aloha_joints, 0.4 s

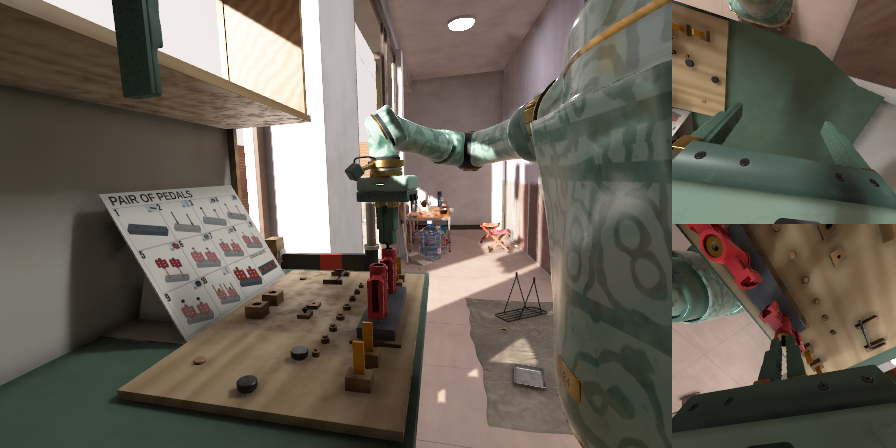R joints 81 75 -65 133 132 -121 -149, 371 -313 951, 0 0 -100, 92 -39 0, 8. L joints 136 51 -99 101 163 -131 99, 460 268 1141, 0 0 -100, 0 100 0, 110. Torso joints 267. Base. Camera 299 397 1078, 24 -96 -13, -97 -24 -5
[2.380, 0.895, -1.735, 1.764, 2.848, -2.284, 1.724, 1.00, 1.417, 1.308, -1.139, 2.318, 2.301, -2.110, -2.599, 0.07, 0.267, 0.000, 0.000, 0.000]

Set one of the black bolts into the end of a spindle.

[2.380, 0.895, -1.735, 1.765, 2.848, -2.284, 1.724, 1.00, 1.408, 1.315, -1.137, 2.320, 2.291, -2.100, -2.610, 0.07, 0.267, 0.000, 0.000, 0.000]
